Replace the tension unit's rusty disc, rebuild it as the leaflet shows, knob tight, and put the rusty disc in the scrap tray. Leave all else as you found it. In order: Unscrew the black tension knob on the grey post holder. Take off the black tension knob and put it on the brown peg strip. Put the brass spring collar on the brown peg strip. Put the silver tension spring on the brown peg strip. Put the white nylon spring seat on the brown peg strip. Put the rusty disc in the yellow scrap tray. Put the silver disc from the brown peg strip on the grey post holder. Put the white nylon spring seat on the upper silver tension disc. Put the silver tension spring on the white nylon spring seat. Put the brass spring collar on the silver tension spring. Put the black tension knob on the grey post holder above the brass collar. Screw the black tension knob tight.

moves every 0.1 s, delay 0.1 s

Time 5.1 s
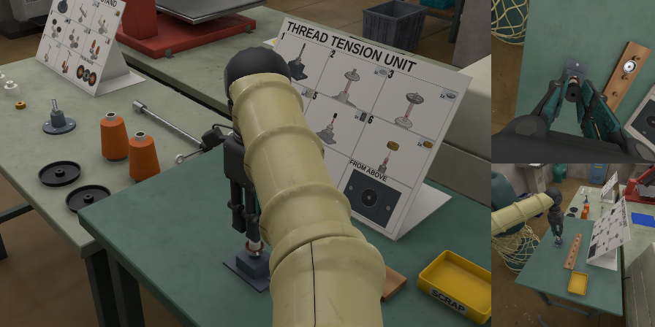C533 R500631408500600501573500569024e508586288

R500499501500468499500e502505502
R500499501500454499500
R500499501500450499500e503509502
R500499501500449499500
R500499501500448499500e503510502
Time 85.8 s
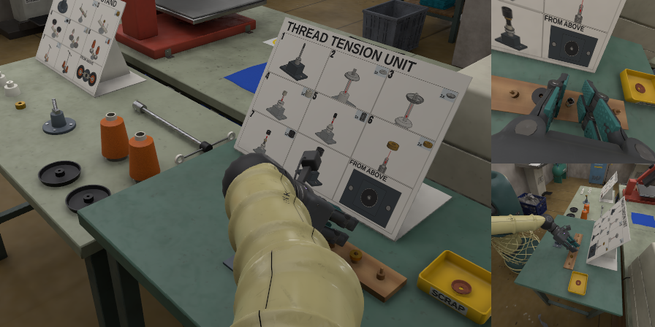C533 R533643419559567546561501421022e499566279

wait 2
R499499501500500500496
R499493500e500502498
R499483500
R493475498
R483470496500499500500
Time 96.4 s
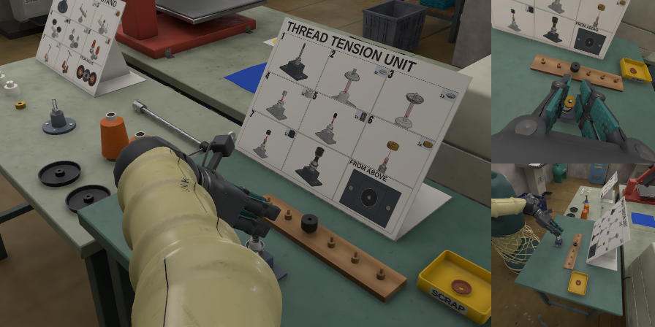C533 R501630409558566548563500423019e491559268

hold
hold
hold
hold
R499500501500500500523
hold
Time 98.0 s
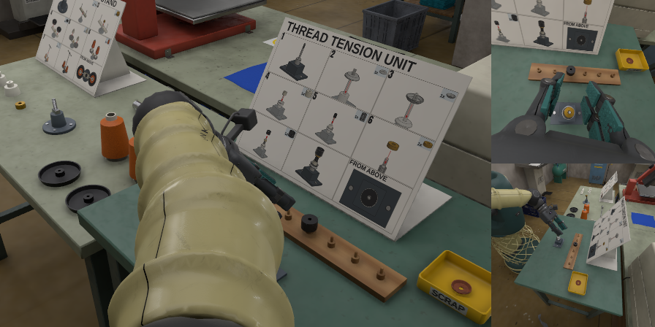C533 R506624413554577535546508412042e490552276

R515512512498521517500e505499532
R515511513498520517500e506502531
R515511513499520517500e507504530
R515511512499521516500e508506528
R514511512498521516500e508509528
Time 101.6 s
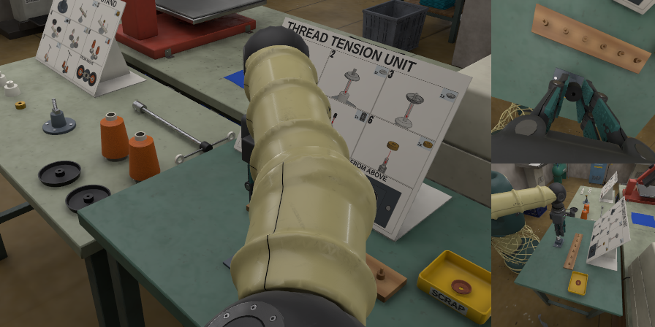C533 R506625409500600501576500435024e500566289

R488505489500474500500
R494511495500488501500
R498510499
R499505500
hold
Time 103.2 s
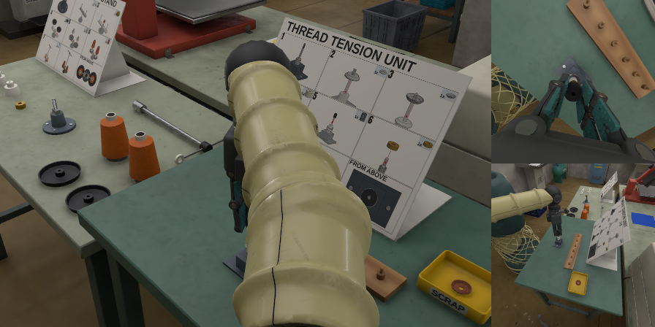C533 R500629408499600500595501469024e502569287

hold
hold
hold
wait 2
R499501500500522500500e499497500
R499501500500544500500
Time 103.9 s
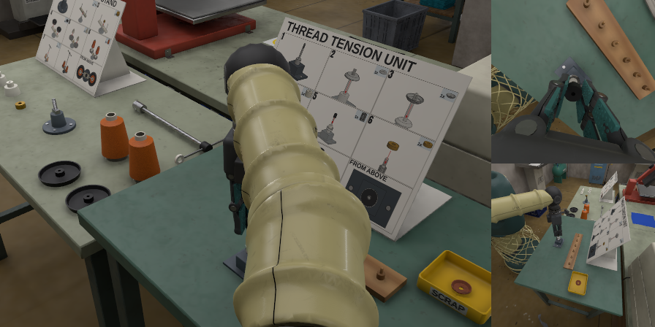C533 R500630408500600500594500465024e502569287

R499501500500552501500e494488500
R499501500500552501500
R499501500500552501500e493487501
R499501500500553501500
R500501500500552501500e492486501
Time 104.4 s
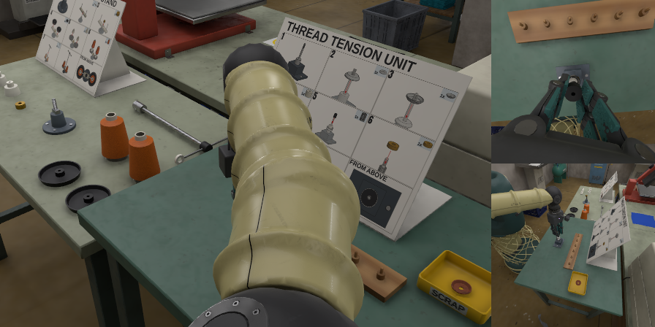C533 R500630408500600500523500403024e498563288

R500501500500552501500
R499501499500552501500e491484502
R499501499500552500500
R499501499500553501500e489482503
R499501499500554501500
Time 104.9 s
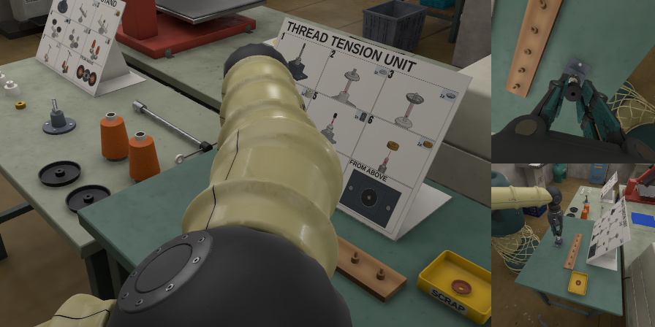C533 R500630408500600501431501427024e493553289

R499501499500554501500e486481505
R499501499499554501500
R499501499499555501500e484478508
R499501499499555501500
R498501499499555501500e481476511
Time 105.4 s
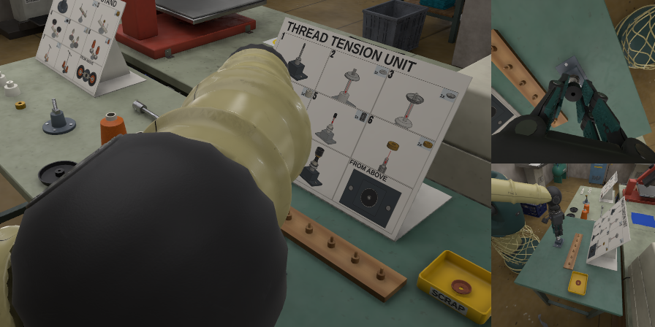C533 R500630408501600501402500521024e485542291

R498501499499555501500
R498501500500555502500e477475514
R498500500500555502500e476476515
R498500500500555502500
R498500500500555501500e471474520
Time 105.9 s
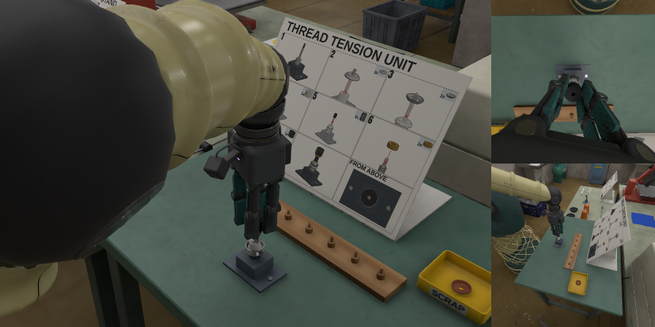C533 R501630408500600501469499595024e473529298

R498500500500555501500
R498500500500554501500e468476525
R498500501499554501500
R498500501499555501500e464479530
R498500501500543501500
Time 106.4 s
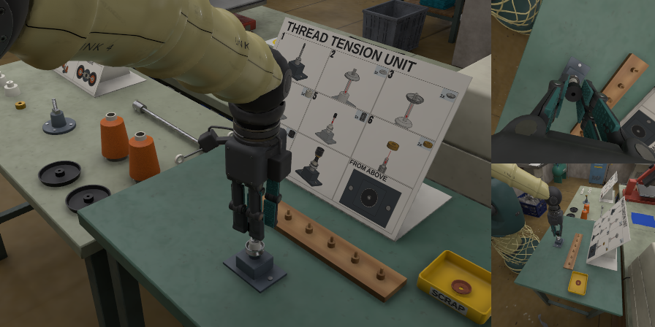C533 R501630408500600501566500575024e456515311

R498500501500521500500
hold
hold
R500500500500500500500
hold
hold
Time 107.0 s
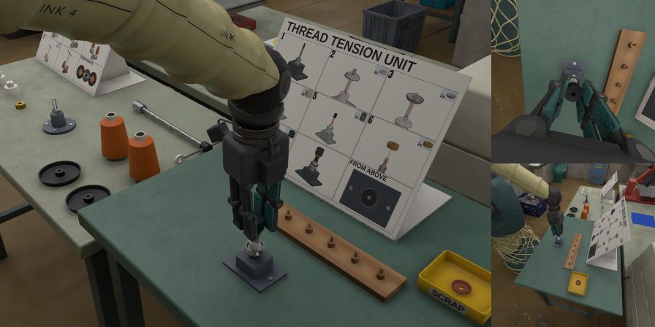C533 R501630408500600501585499553024e448511317

hold
R499500501500500500515
R499500501500500500512
hold
hold
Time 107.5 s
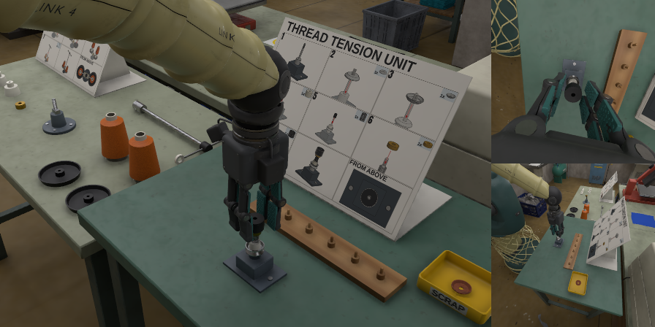C533 R500631408500600501585499553036e448511318

R500499500500498500500
R499500500500481500500
R498500501500461500500e527514478
R500501500500451500500
R501501500500449500500e534522474
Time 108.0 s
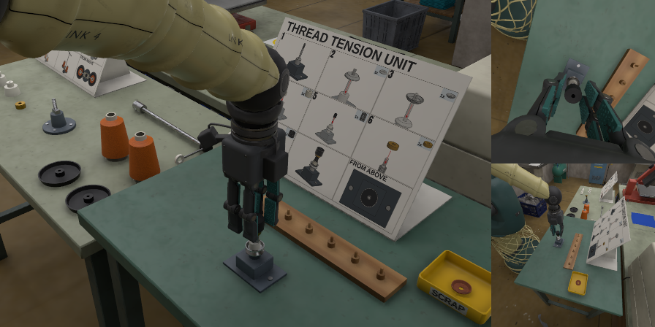C533 R500630408500600501559500581036e454514313

R499500501500448499500e534524475
R499499500500449499500
R500500499500449500500e529525480
R500500500500449500500
R500500500500448499500e526527484
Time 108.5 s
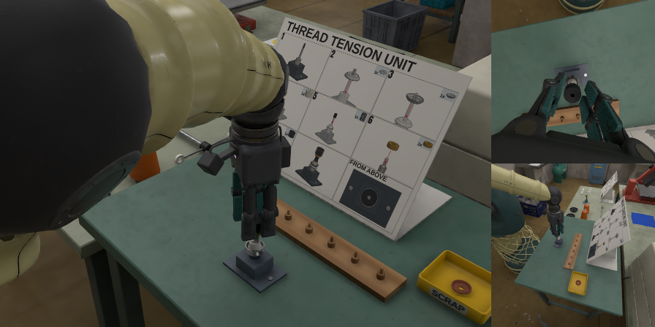C533 R500630408500600500465500594036e471526300

R499500500500448499500
R499500500500448500500e523525488
R500500501500449500500
R500501500500449500500e520524491
R500500500500448499500
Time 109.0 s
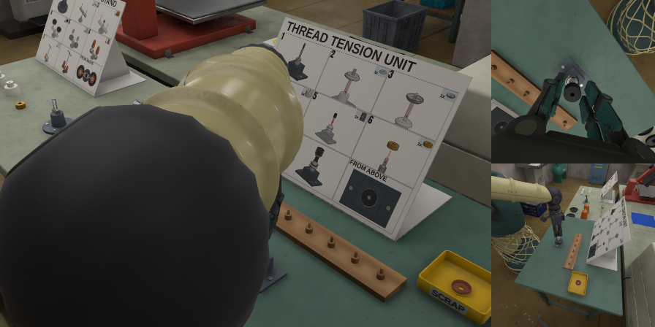C533 R500630408500600500403500523036e483539293

R500500500500449499500e516522493
R499500500500449500500
R499501500500449500500e514521495
R500500500500448500500
R500500500500448500500e512520497
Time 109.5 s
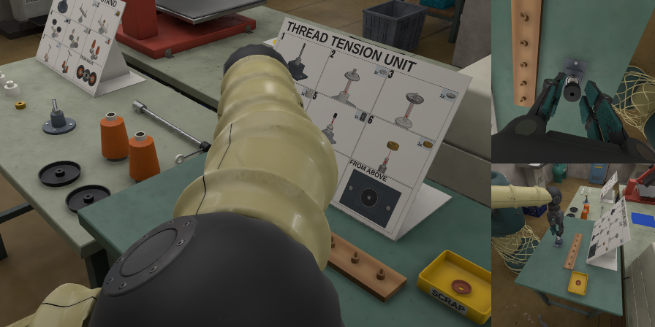C533 R500631408500600500427500432036e492551289

R500500501500449499500
R499500501500448499500
R499500500500448500500e510517497
R499500500500449500500
R501500500500449500500e508516498
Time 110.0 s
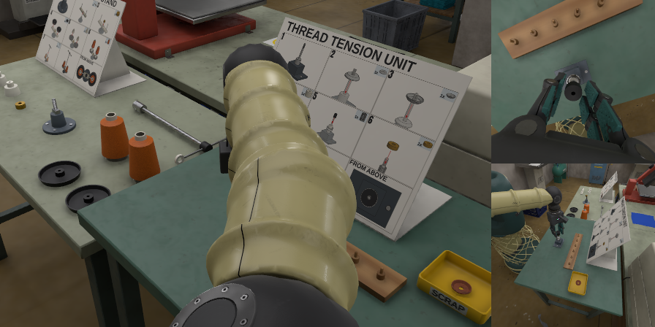C533 R500630408500600500516500401036e497561288

R500500500500448500500
R499500500500448500500e508516499
R499500500500448499500
R500500500500450499500
R499499501500466500500e505511500
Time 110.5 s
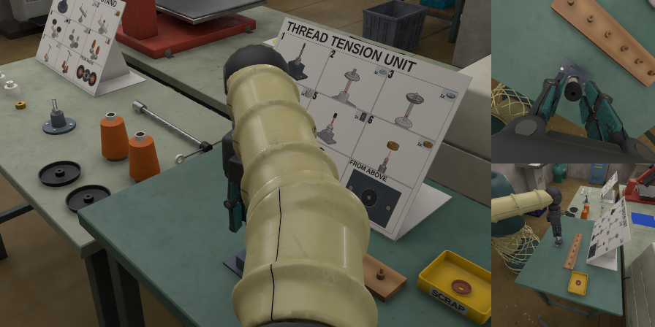C533 R500631408500600500591500459036e501569287

hold
R500501500500498500500
hold
R499499500500500500477
hold
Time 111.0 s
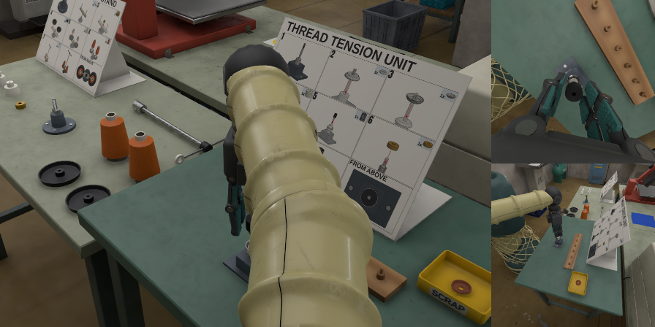C533 R500631408500600500598500479036e503572287

R500500500
hold
R499500500500502500500
R499500500500518500500
R499500500500538501500
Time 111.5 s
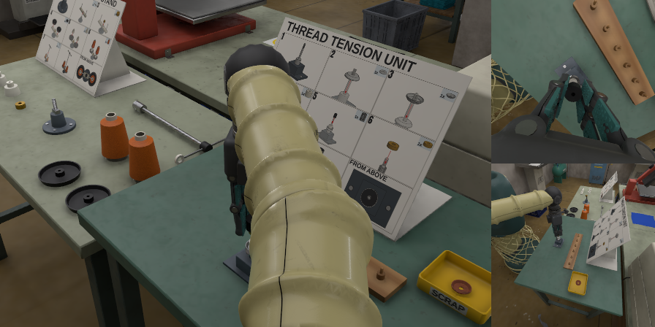C533 R500630408500600501597500474024e503572287

R499500500500549501500e494487500
R499500500500552501500
R499500500500552501500e493487500
R499500500500552501500
R499500500500552501500e493487501
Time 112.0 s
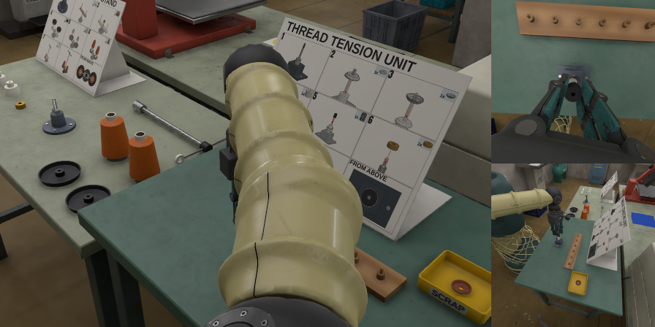C533 R500631408500600500538500407024e499564287

R499500500500552501500
R499500500500552501500e492485501
R499500500500552501500
R499500500500552501500e490483502
R499500500500552501500
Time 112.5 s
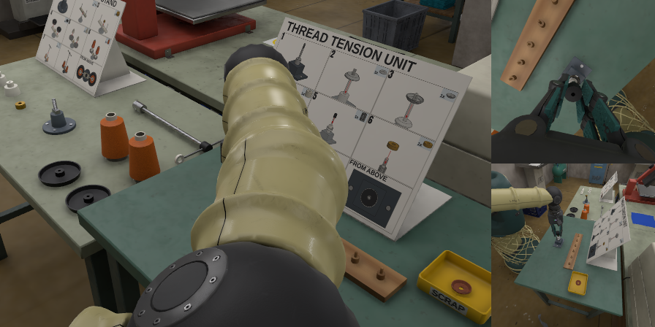C533 R500631408500600500444500417024e495556289

R499500500500552501500e488482503
R499500500500552501500
R499500500500552501500e486480505
R498500500500552501500
R498500500500551501500e484479508
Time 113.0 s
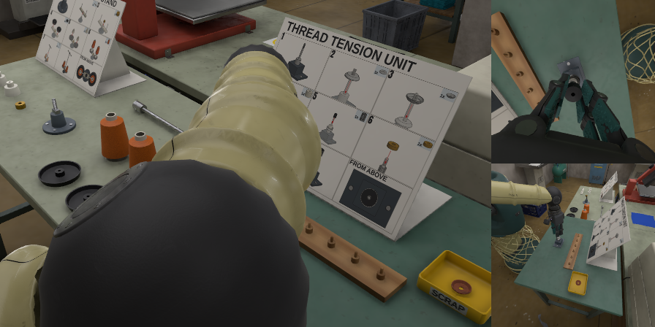C533 R500631408500600501400500501024e488545291

R498500500500551501500
R498500500500551501500e482479510
R498500500500552502500
R498500500500552502500e478477513
R498500500500552501500
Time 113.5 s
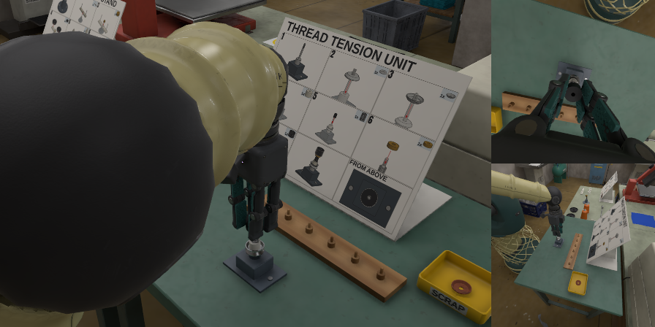C533 R500631408501600500445500584024e477533296

R498499500500552501500e474476517
R498499501500551501500
R498499501500551501500e471477521
R498499501500552501500
R498499501500552501500e468479525
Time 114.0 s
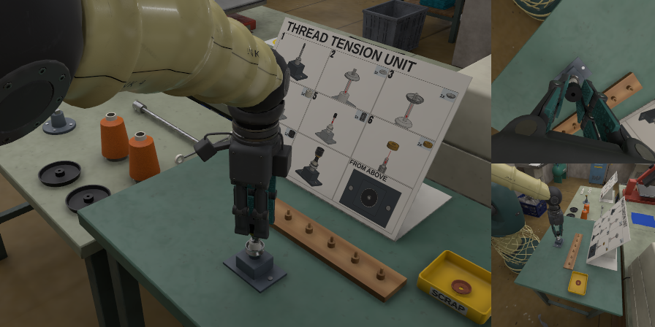C533 R500631408500600500539500592024e462520306

R498499501500551501500
R498499501500534501500
R498499501500513500500
hold
hold
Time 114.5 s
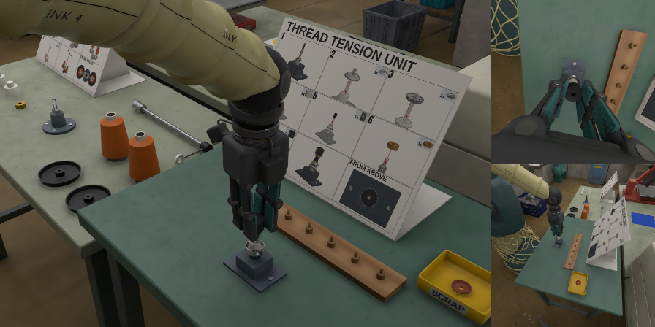C533 R500631408500600500585500553024e449512317

R498499501500500500515
R498499501500500500513
hold
hold
R500500500500491500500e509505493
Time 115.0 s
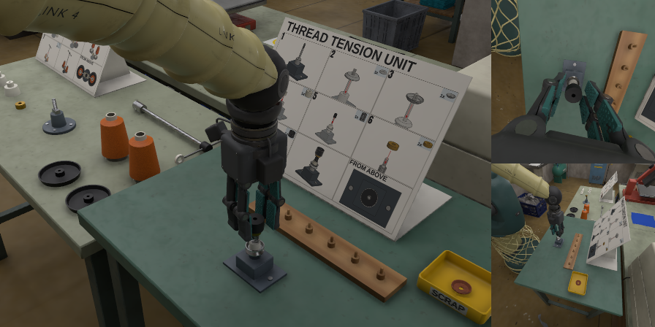C533 R500630408500600500585500553037e449511317

R500500500500471500500
R500500500500455500500e532518475
R500500500500449500500
R500500500500449500500e533523475
R500500500500449500500
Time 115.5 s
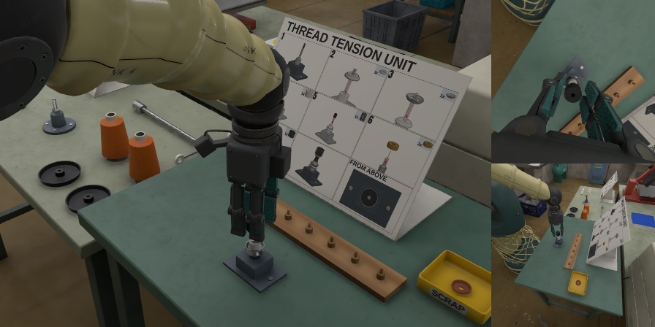C533 R500630408500600500532500595037e460518307

R500501500500449500500e530525479
R500500500500449499500
R500500500500449499500e526526483
R499500500500449500500
R500501500500449500500
